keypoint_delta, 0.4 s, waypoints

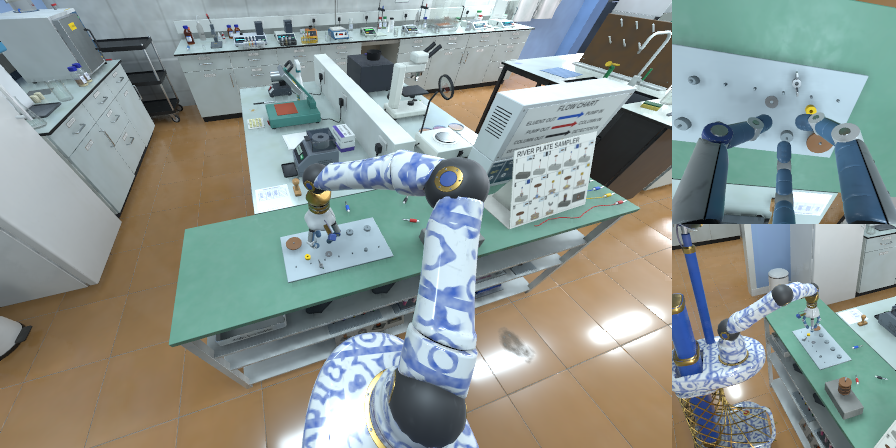R -48 628 505, 0 100 3, -100 -1 9, 32, tips 0 -24 146, 21 12 147, -21 12 147. Base. Camera 731, 0 74 67, 100 0 0

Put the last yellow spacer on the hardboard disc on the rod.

R448539494506500497496500495t500500500i500500500m500499500 B500500500
